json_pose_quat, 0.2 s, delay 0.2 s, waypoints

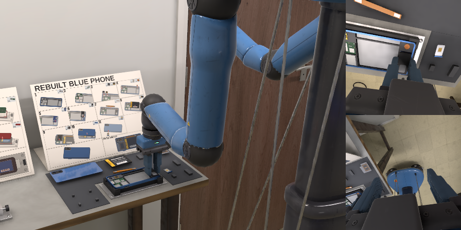R 634 -67 255, 0 0 -100, 0 -100 0, 94. L 407 238 42, 0 0 -100, 18 -98 0, 22. Base. Camera -828 669 764, 86 -35 -37, -36 -93 3
{"right": {"position": [0.634, -0.067, 0.255], "rotation": [0.000, 1.000, 0.000, 0.000], "gripper": 0.094}, "left": {"position": [0.407, 0.238, 0.042], "rotation": [0.000, -0.996, -0.089, 0.000], "gripper": 0.022}, "base": [0.000, 0.000, 0.000]}

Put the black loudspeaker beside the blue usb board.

{"right": {"position": [0.634, -0.067, 0.256]}, "left": {"position": [0.407, 0.238, 0.043], "rotation": [-0.002, -0.996, -0.086, 0.002], "gripper": 0.030}}
